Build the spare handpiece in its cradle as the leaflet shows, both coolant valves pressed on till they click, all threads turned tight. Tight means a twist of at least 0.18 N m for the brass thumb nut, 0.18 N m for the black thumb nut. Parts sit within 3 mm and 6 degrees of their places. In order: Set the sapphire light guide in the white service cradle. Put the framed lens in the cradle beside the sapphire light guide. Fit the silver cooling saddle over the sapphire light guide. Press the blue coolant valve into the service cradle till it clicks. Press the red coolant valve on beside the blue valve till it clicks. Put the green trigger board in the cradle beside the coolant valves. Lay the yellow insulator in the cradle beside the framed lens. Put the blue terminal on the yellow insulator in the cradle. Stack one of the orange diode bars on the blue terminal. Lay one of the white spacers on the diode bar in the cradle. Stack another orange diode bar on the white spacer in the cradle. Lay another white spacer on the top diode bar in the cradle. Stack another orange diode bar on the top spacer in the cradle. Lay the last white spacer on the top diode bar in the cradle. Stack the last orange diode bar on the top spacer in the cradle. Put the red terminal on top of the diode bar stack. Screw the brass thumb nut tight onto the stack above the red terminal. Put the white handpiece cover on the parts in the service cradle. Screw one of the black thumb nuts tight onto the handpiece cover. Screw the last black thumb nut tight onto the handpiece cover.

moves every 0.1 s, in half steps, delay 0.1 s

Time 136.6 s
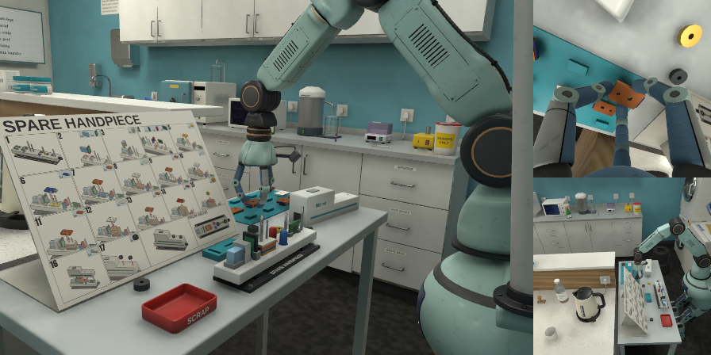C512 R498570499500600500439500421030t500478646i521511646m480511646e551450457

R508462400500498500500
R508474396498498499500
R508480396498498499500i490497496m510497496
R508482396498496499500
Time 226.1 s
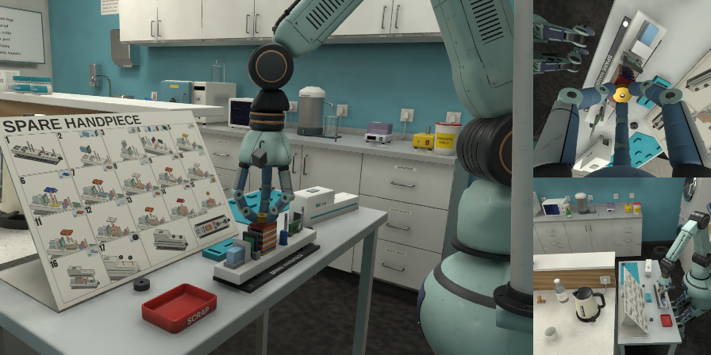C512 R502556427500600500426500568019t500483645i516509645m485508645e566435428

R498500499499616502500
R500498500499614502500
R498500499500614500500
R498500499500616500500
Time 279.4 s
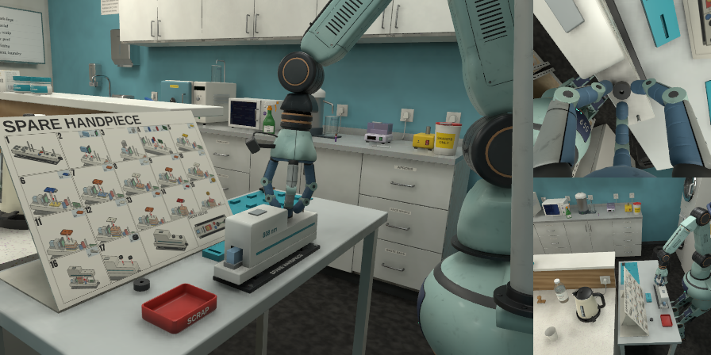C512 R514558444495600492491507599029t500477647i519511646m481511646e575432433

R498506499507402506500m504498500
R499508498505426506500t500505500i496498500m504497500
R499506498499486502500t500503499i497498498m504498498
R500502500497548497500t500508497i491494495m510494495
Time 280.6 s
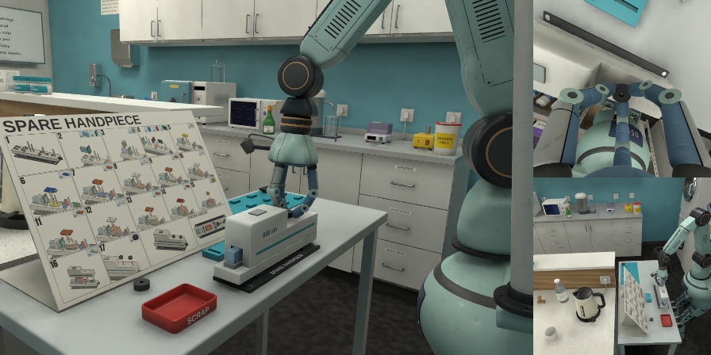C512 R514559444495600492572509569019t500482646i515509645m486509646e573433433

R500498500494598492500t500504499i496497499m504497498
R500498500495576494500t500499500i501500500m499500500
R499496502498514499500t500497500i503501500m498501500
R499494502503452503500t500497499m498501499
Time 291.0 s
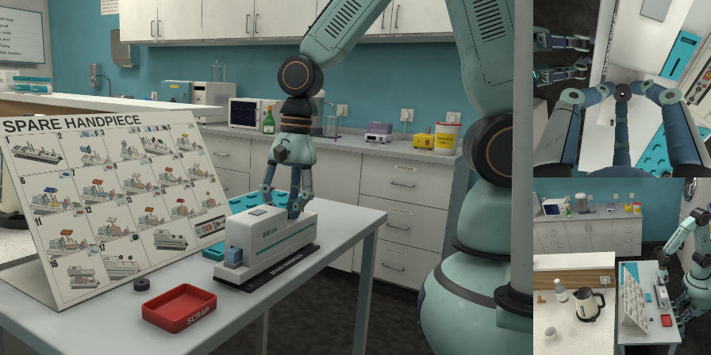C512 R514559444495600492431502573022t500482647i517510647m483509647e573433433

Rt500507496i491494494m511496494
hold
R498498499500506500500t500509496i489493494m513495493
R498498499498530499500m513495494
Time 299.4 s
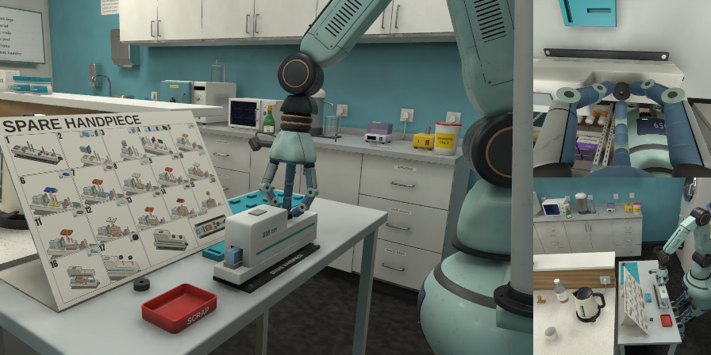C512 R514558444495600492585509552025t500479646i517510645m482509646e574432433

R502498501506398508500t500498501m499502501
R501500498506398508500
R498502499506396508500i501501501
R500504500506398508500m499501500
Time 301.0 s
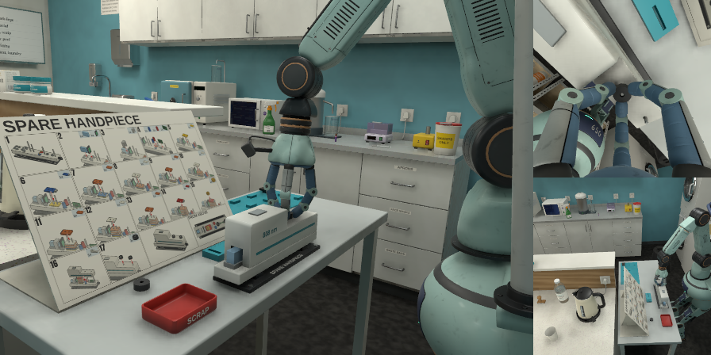C512 R514560444495600492529509595019t500482646i515508645m485508645e573433434

R500498500494602492500
R499498502494602492500
R499500502494604492500
R500500500495602494500t500511495i488493494m512494494
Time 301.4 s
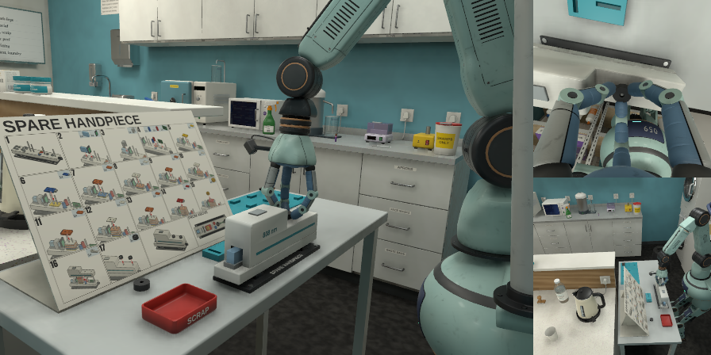C512 R514560444495600492587508549019t500482646i515509645m484508645e573433434

R500498500495590494500t500504498i496497498m505498498
R500498500495568494500t500499500i501500500m500501500
R502496501499512498500t500497500i503501500m498501499
R501494502501456502500t500497500
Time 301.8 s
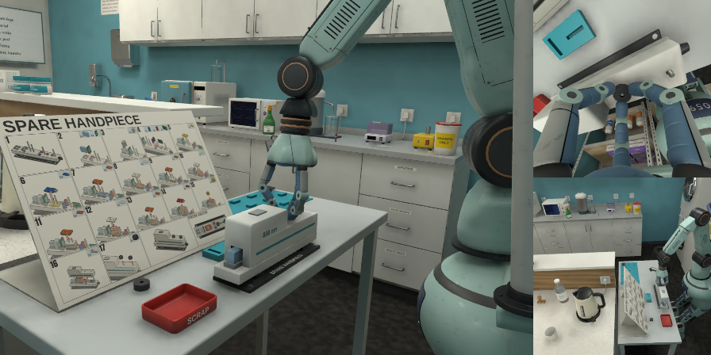C512 R514560444495600492600505494022t500480646i516509645m483509646e573433433

R501494502505422506500
R502494501506404508500
R500496500506398508500
R500498500504398507500t500499500i501501501m499501501
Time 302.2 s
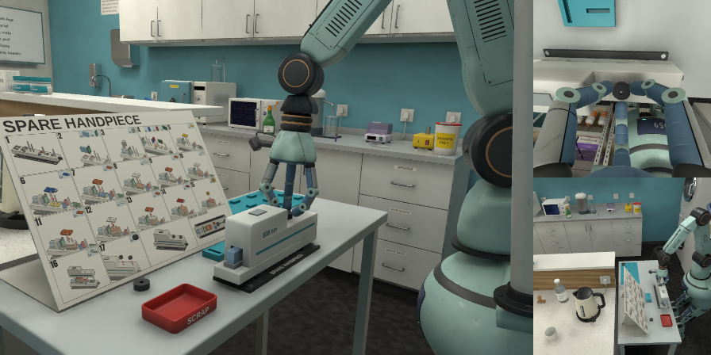C512 R514558444495600493590508543025t500478646i518510645m482509645e574432433

R500500500504398507500i502501501m499502501
R500500500506398508500
R500500500506398508500
R500502500506398508500i501501501m499501501
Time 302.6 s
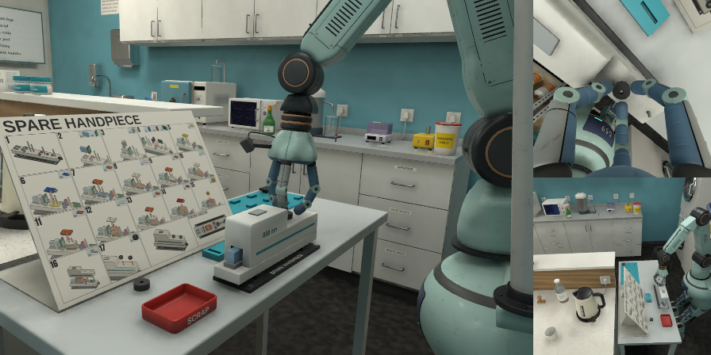C512 R514558444495600492524509597028t500477646i519511646m481511646e574432433

R500504500506398508500
R500506500506400508500t500505500i496498500m503498500
R498506499505410506500m504498500
R499506498503426505500i495497500m504498500
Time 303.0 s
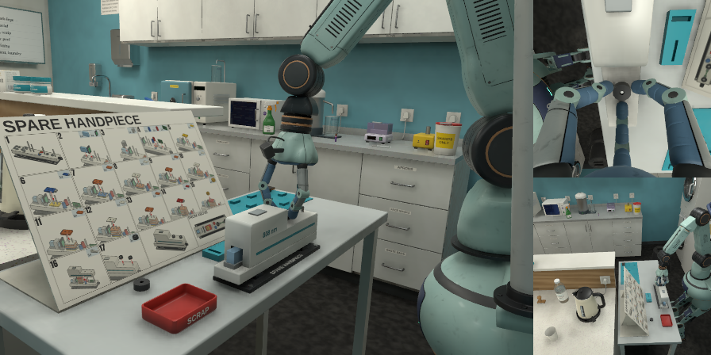C512 R514559444494600492451504587026t500479646i518511647m481511646e574432433

R499504498501458502500t500502499i497498499m503498499
R500502500502486501500t500508496i491494495m509495495
Rt500510495i488493493m512493493
hold
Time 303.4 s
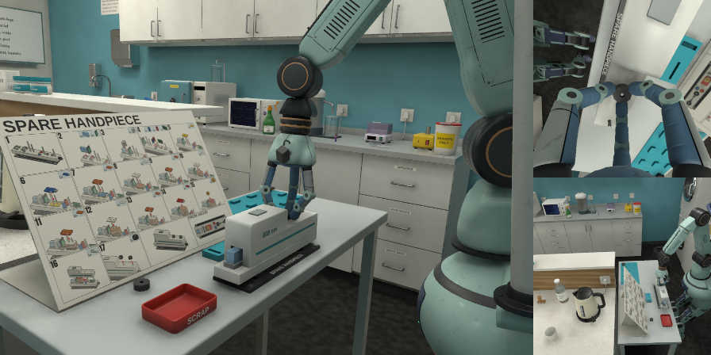C512 R514560444495600492430502571021t500481646i516509646m484509646e573433433

R499500502500506500500t500508496m511495494
R499500502498530499500i490494494
R499500502497558497500
R500498500495582494500m510495495
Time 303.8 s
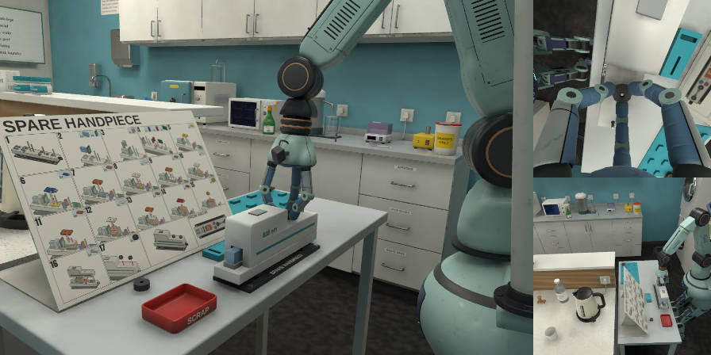C512 R514560444495600492442503581020t500481646i516508646m485509645e573433433

R500498500494596492500t500509496
R500500500494602492500t500510495i487495493m511493494
R499500502494602492500t500512494i485494492m512491493
R500498500494602492500t500513494i483493492m514490492
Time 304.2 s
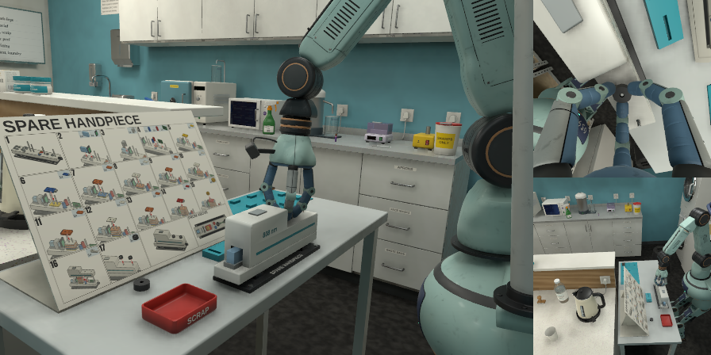C512 R514560444495600492509508599020t500481646i516508645m485509645e573433434

R500498500494602492500i484493492
R500498500494602492500
R500498500494604492500
R500498500496602493500
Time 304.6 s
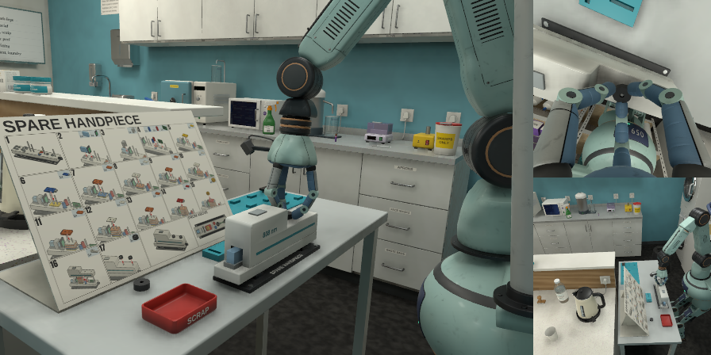C512 R514560444495600492570509571019t500482646i515508645m484508645e573433434

R502500501496602493500t500510495i489495494m512493493
R502500501495590494500t500503499i496498499m504497498
R500498500495568494500t500499500i501500500m499500500
R500496500499512498500t500498500i502501500m498501500
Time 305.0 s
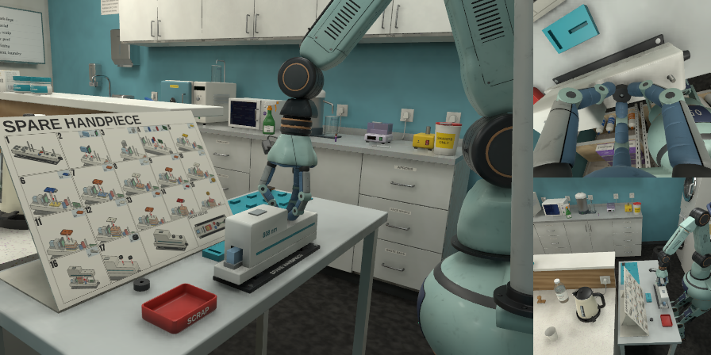C512 R514560444494600493600506500021t500481646i515508645m484509646e573433433

R501494502501456502500
R501494502504420507500
R502494501506404508500
R500496500506398508500
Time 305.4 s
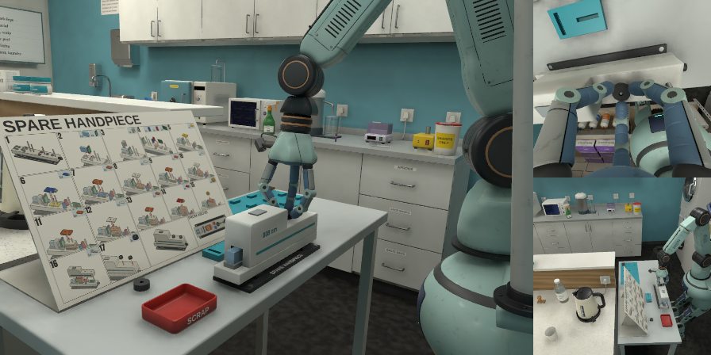C512 R514559444494600492593508535024t500479646i517509645m482510646e574432433

R500498500504400507500t500499500i502501501m500501500
R500498500504398507500t500498501i502502502m499501501
R500500500506398508500i502502502m499502501
R500502500506396508500i502502501
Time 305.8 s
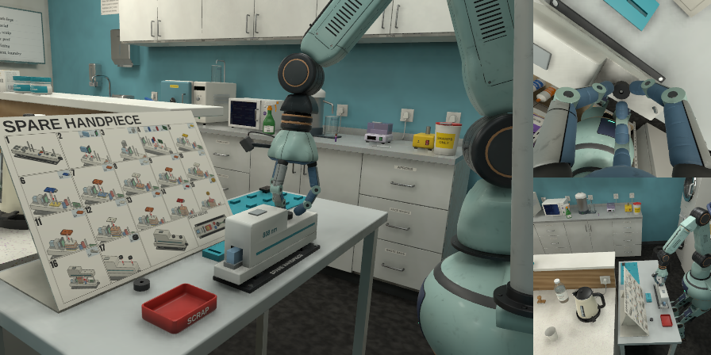C512 R514558444495600492551510585026t500479646i518510645m482510646e574432433

R500502500506398508500m499501500
R500504500506398508500
R500504500506400508500t500505500i496498500m504497500
R498506499505410506500
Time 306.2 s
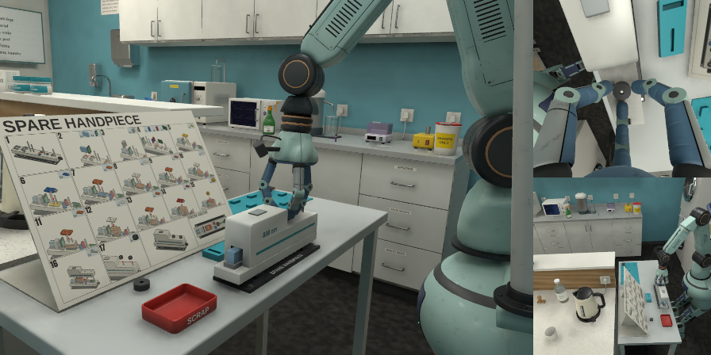C512 R514559444494600492476506597029t500477647i520511647m481511646e574432433

R499506498503432505500t500505500
R498504499502488501500t500503498i497498498m503498498
R500502500499544498500t500508496i491494495m509495495
R500502500495580494500t500511494i487492492m513493492
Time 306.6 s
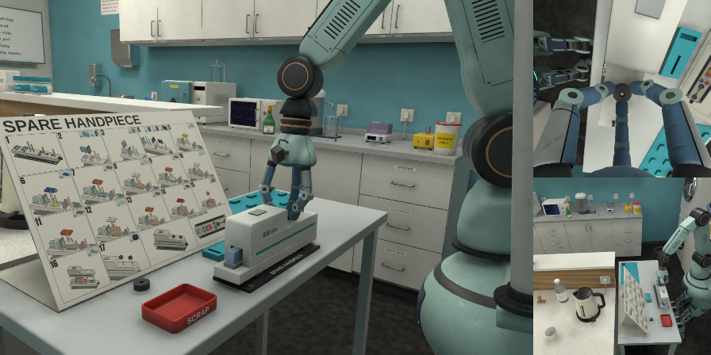C512 R514560444495600493442503581022t500481647i517509646m484509646e573433433

R499500502494596492500t500509496i488494494m511493494
R499500502494600492500t500510496i487495494m511493494
R500500500494602492500t500511495i485495493m512492493
R500498500494604492500t500513494i484494492m514491492
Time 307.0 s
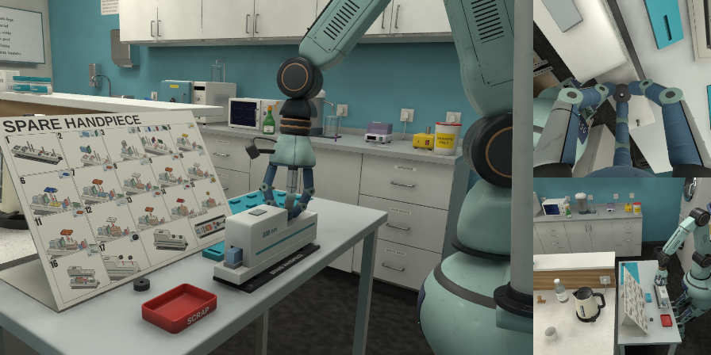C512 R514560444495600492509508599020t500482646i516508645m485509645e573433434

R500500500496602493500t500514493i483493491m515490491
R500500500496602493500
R500498500494602492500i484494492
R500498500494602492500
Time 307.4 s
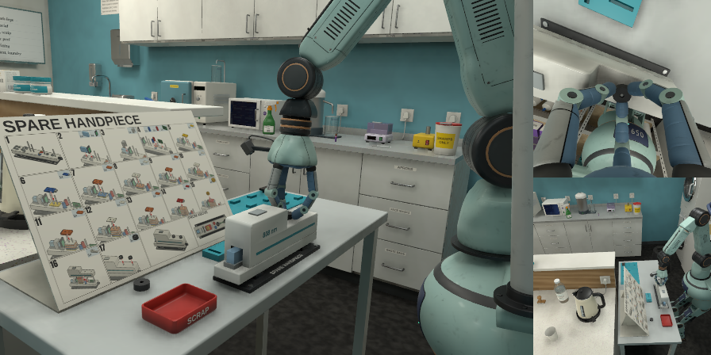C512 R514560444495600493570509571019t500482646i516508645m485508645e573433434

R500498500494600492500t500510495i488495494m512492493
R500498500495590494500t500503499i496498499m504497498
R502498501497568495500t500499500i501500500m499500500
R502496501498514499500t500497500i503501500m498501500
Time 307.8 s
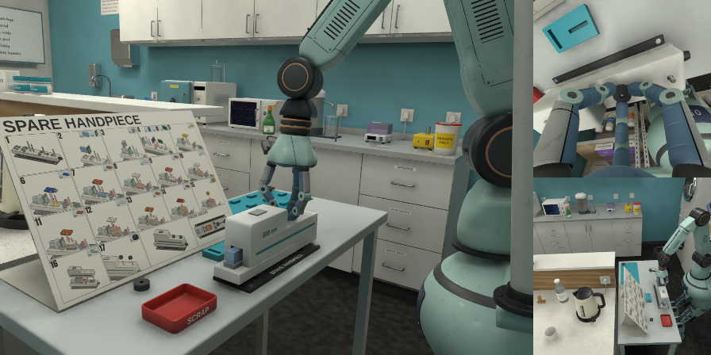C512 R514560444495600492600506506020t500482646i515508645m484509646e573433434

R500494500501456502500i502501500
R501494502505420506500
R501494502506404508500
R502496501506398508500
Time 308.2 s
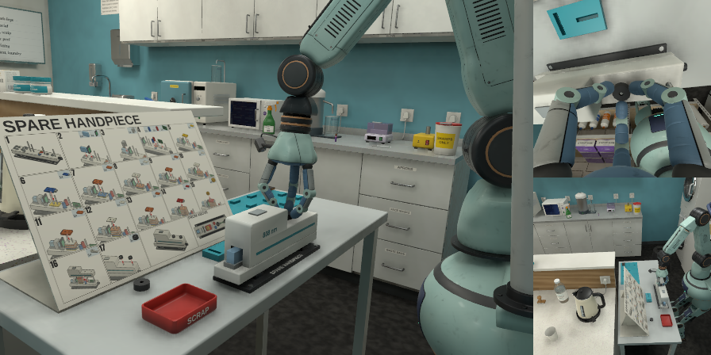C512 R514559444495600492593508535025t500479646i518509645m482510646e574433433

R500498500504398507500t500499501i501501501m499501500
R500500500504396507500i501502501
R500500500506398508500t500498500i502502501
R500500500506398508500t500499500m499501501
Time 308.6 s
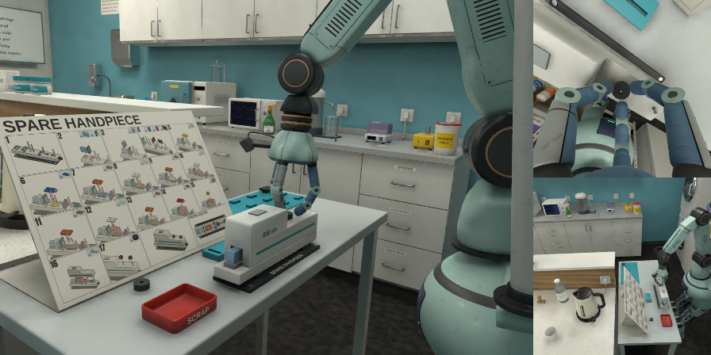C512 R514558444495600492542509590027t500478647i518510646m481510646e574432433

R500502500506398508500t500499500
R498504499506396508500
R499506498506400508500t500505500i497498501m505498500
R499506498505410506500m505497500
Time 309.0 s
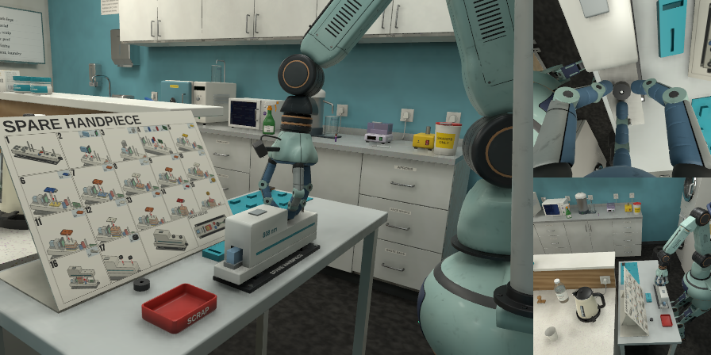C512 R514559444495600492467505594029t500477647i519511646m480511647e574432433

R500506500505426506500t500505500i496498500
R500504500503458503500t500503499i495498498m505497498
R500502500500486500500t500509496i489494494m511494494
Rt500514493i483489490m518491490
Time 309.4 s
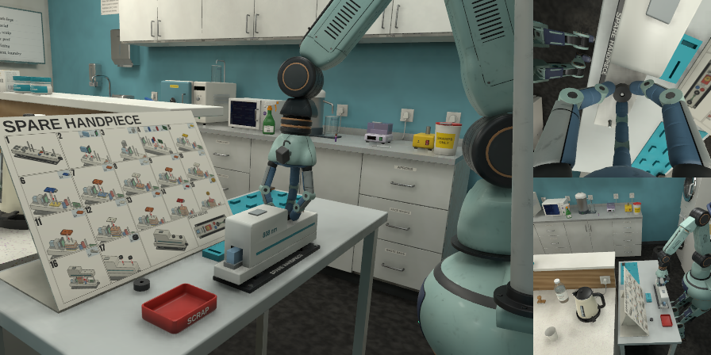C512 R514560444495600493430502571022t500481647i517510647m484509647e573433433

R499500502500500500500t500514493i483489490m518490489
R500500500500504500500t500516492i480488488m521489487
R500498500498530499500t500519490i477487485m523487485
R500498500497558497500t500519489i476487484m524486483
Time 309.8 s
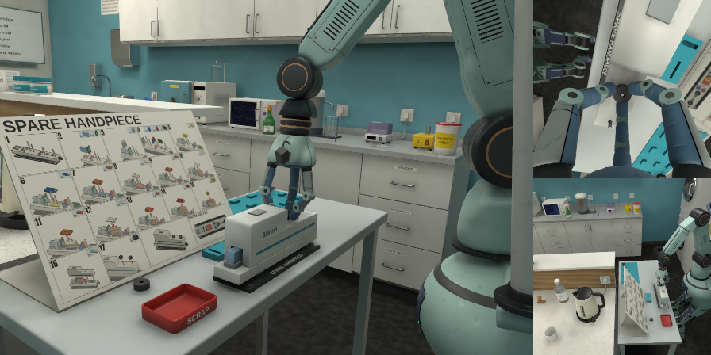C512 R514560444495600492431502572019t500482646i516508646m485509646e573433434

R500498500495580494500i475487484
R500498500494594492500i475488484
R499498502494600492500m523485484
R499498502496600493500
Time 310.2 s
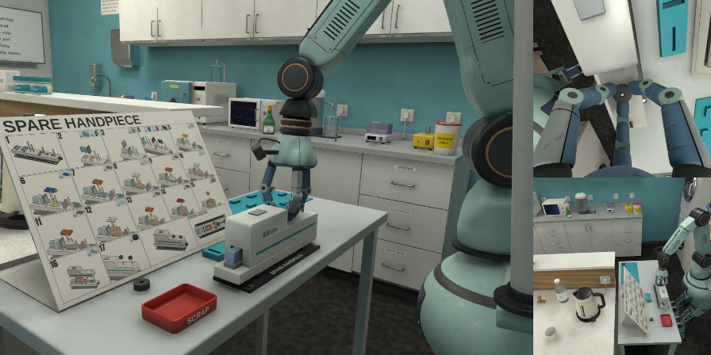C512 R514560444495600492480507598018t500483646i517507646m486509646e573433434

R500498500496600493500
R500498500493600494500
R500498500493600494500
R500498500494600492500t500520489i475490485
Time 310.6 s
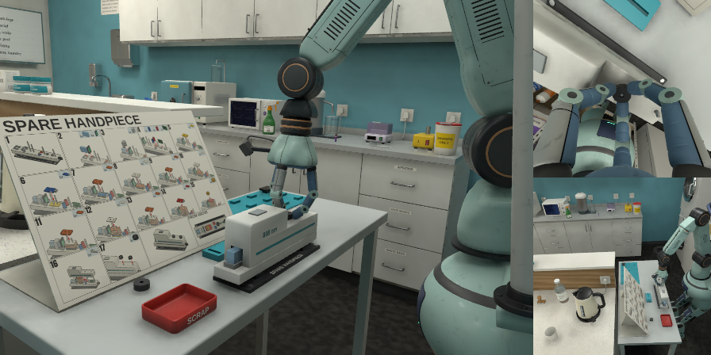C512 R514560444494600492560509580018t500482646i516507645m486509646e573433434

R500498500494600492500
R499498502494600492500t500515492i481493490m518488488
R500498500493588494500t500505498i493498498m506495497
R500498500495568494500t500499500i501501500m498499500
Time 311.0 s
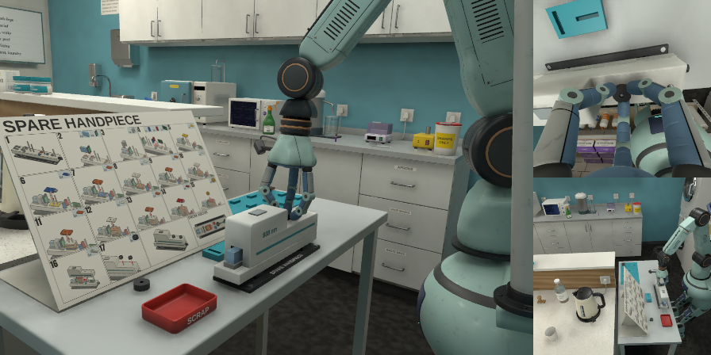C512 R514560444495600492598507519019t500483646i517506645m487511646e573433434

R499496502500514500500t500496500i502503500m496499500
R499494502503456503500
R501492502505422506500
R502494501504406507500t500501500m499498499
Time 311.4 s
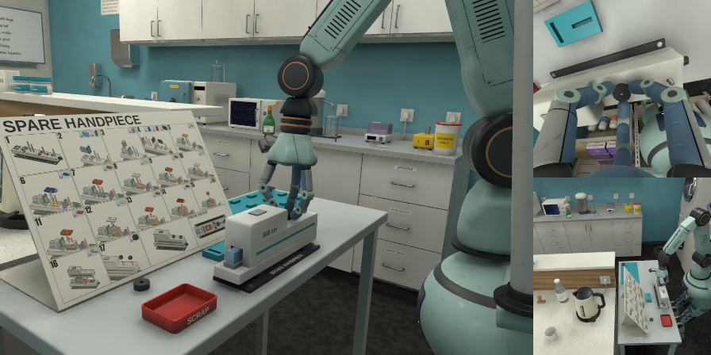C512 R514559444495600493597507523025t500479646i519508645m483512646e573433433

R502496501504402507500t500501500m498500500
R500498500507400506500t500499500i500501501
R500500500507400506500i501502501m498501500
R500500500507400506500t500498500i501503501m498501500
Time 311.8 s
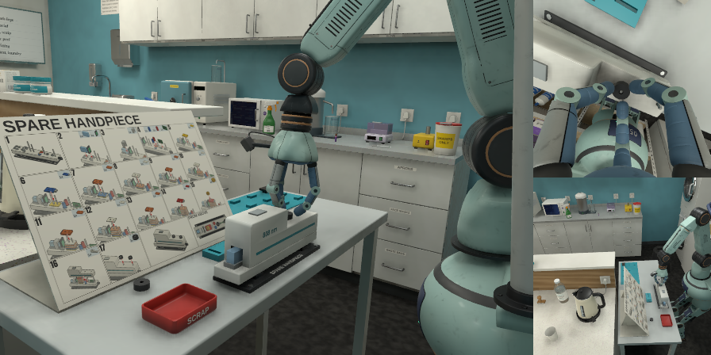C512 R514558444495600493556509582026t500479646i519509646m482511646e574432433

R500502500507400506500t500499501
R498502499507398506500t500499501
R498504499507400504500
R499504498508402502500t500505500i497498500m503498500
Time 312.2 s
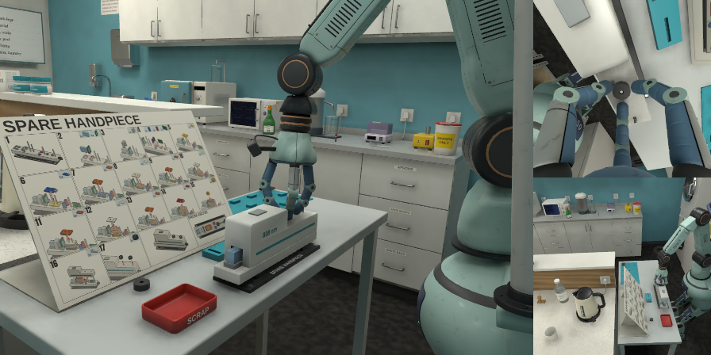C512 R514559444496600494484505599030t500477647i520511646m480512646e574432433

R499506498508414500500
R499506498506432500500t500505500
R500504500502480499500t500500499i497498501m503498501
R500502500500528500500t500506497i494497497m506496497
